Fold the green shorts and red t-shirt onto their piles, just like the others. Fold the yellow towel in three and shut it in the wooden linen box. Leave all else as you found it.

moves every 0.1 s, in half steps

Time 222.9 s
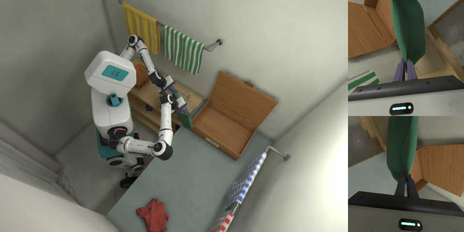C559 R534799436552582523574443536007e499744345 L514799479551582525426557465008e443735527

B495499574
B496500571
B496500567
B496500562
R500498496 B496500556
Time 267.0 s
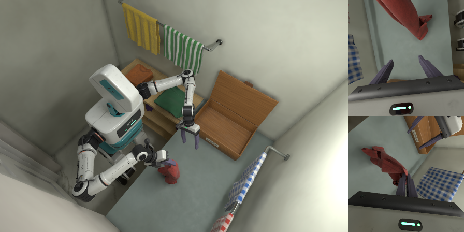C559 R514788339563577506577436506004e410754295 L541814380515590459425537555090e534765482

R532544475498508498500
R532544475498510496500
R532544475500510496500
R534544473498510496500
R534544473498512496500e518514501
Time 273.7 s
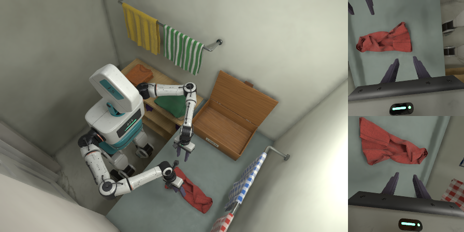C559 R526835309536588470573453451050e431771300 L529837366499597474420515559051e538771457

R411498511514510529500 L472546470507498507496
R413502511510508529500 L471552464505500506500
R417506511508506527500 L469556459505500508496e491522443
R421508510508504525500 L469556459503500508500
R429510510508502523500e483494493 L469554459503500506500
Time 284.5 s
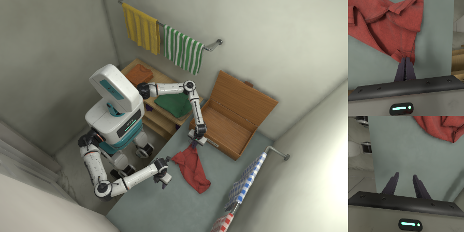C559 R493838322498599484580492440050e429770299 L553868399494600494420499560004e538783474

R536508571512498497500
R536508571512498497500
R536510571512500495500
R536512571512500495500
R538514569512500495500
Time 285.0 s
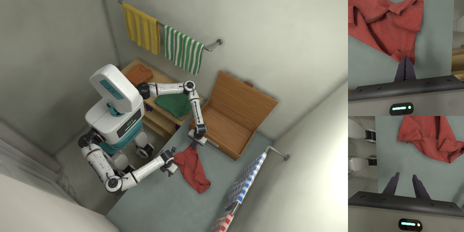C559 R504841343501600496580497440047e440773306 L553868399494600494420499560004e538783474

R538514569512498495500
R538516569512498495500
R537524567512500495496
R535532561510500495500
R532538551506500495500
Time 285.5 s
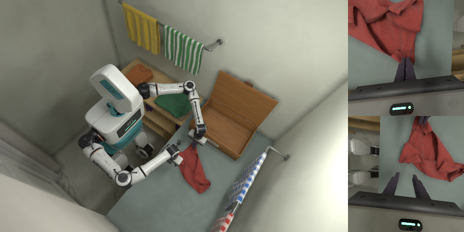C559 R514847362504600508581501441047e449779315 L553868399494600494420499560004e538783474

R525536540504500494500
R518530530504500494500
R511520517504500496500
R505512508
hold
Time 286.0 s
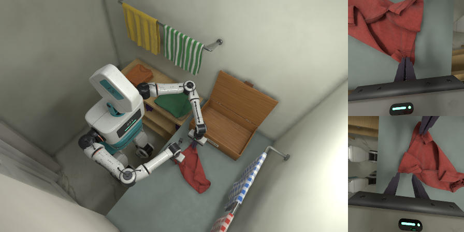C559 R518854369507599511581501441043e452783318 L553868399494600494420499560004e538783474

R500502500
R500500500
hold
R500500500
R502504502
R504508504
R505514506
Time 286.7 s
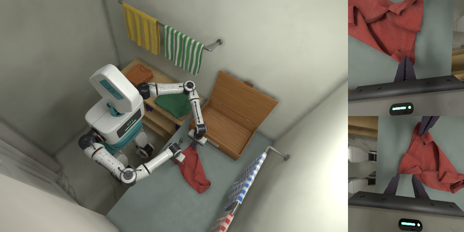C559 R519855370507599511581501441043e452784319 L553868399494600494420499560004e538783474

R509520511500500498497
R511528513
R513530515
R513532515
R513534515
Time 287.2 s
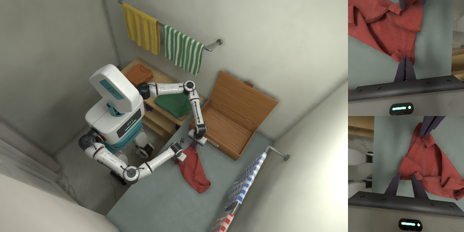C559 R522862373508599511581500441040e455788323 L553868399494600494420499560004e538783474

R513532515
R513528515
R511524513
R507518509
R504512504
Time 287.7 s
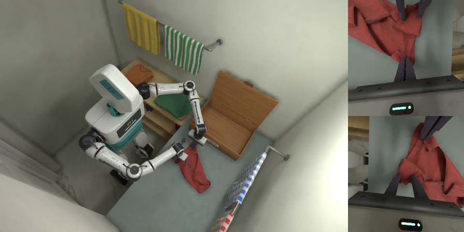C559 R525870377508599511581500441040e457792328 L553868399494600494420499560004e538783474

R504508504
hold
hold
hold
hold
R500504500
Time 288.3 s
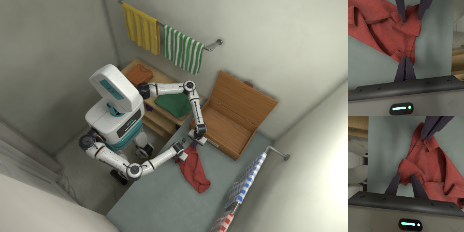C559 R525870377508599511581500441040e458793328 L553868399494600494420499560004e538783474

R500506500
R500506500
R500506500
hold
hold
R500504500
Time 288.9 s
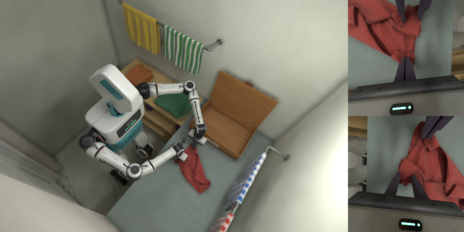C559 R525872377508599511581500441040e458793329 L553868399494600494420499560004e538783474

R500504500500500500494
R500504500
R500504500
R500506500
R500504500500500500496
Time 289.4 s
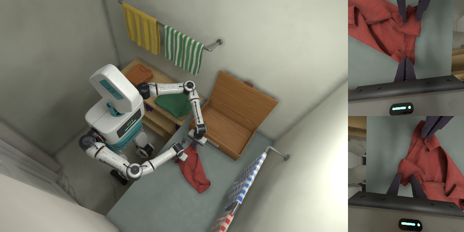C559 R525872377509599511581500441034e458794329 L553868399494600494420499560004e538783474

hold
R498504502
R498506502
R498506502502500502495
hold
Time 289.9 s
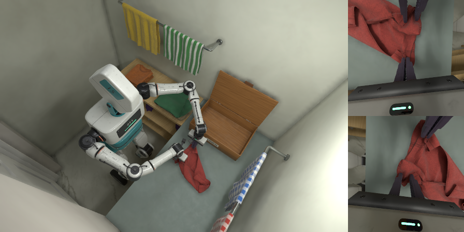C559 R525873377509599511580499441026e458794329 L553868399494600494420499560004e538783474

R498506502
hold
R498506502500500500494
R498508502
hold
hold
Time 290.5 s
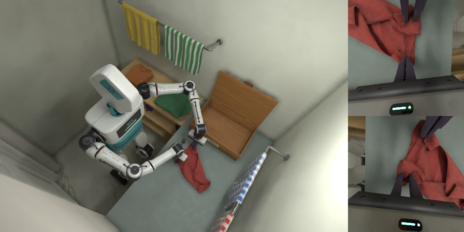C559 R525873377509599511580499440020e458794328 L553868399494600494420499560004e538783474

R498508502500498502495
hold
R498506504502500502492
R498508502502500502492
R496508502
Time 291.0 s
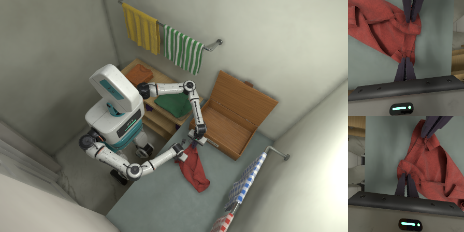C559 R525873377509599511581499441007e458794329 L553868399494600494420499560004e538783474

hold
hold
hold
hold
hold
hold
R498508502
hold
hold
hold
hold
hold
hold
hold
hold
hold
hold
R498506502
hold
R498508502
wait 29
R498498500
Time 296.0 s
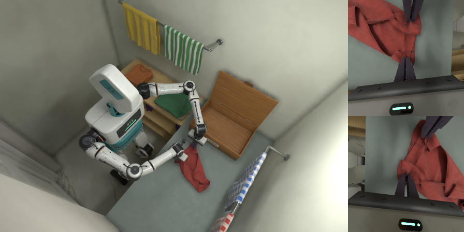C559 R525873377509599511581499441007e458794329 L553868399494600494420499560004e538783474

R494496500
R490488495
R487476491
R484466481500502502500
R478464472498500504495
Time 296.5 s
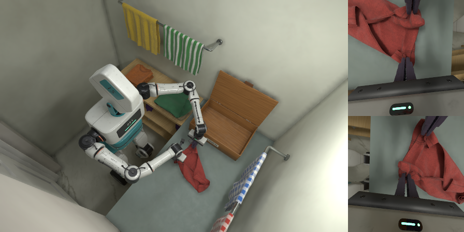C559 R522867374508599511580500441007e456791325 L553868399494600494420499560004e538783474

R473470464496500506500
R467478457494500505500
R466484451491500507500
R466488451491500507500
R466492451493500507500
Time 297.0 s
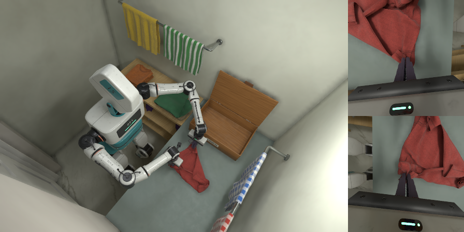C559 R513862362503600504581500441004e451786317 L553868399494600494420499560004e538783474

R466492451494500505500
R466496449492500505500
R466500451492500505500
R468504451493500507500
R470508447493500507500
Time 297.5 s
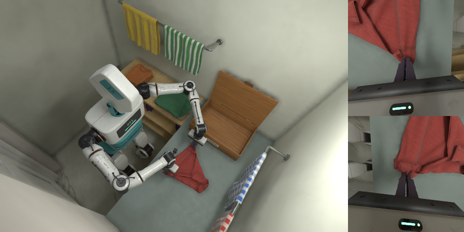C559 R504862348498600498581501441004e444784309 L553868399494600494420499560004e538783474

R472514450494500505500
R472516452494500503500
R477514460496500504500
R483512468496500504500
R488510477496500504500
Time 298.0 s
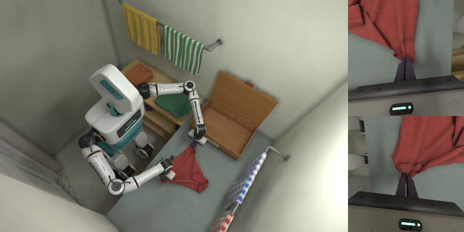C559 R499865337495600494581500441004e438784304 L553868399494600493420499560004e538783474

R491508485
R495504492
hold
hold
hold
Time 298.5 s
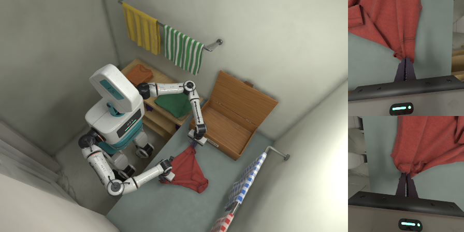C559 R498866336495600494581501441004e437785303 L553868399494600493420499560004e538783474

hold
hold
hold
R498506498 L504504502
R498512498 L502508502
